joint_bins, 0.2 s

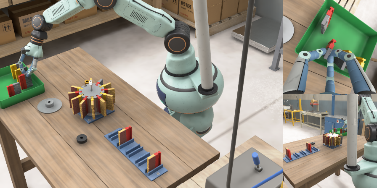R joints 20 42 71 41 44 20, 665 -144 81, 44 27 -86, 42 -91 -7, 8, tips 0 -19 147, 8 5 146, -6 5 146. Torso joints 203. Base. Camera 528 1509 1120, -20 -78 -60, -97 25 0

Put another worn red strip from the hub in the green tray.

128 123 127 125 132 133 36 128 121 128 135 132 128 120 132 128 128 128 128 128
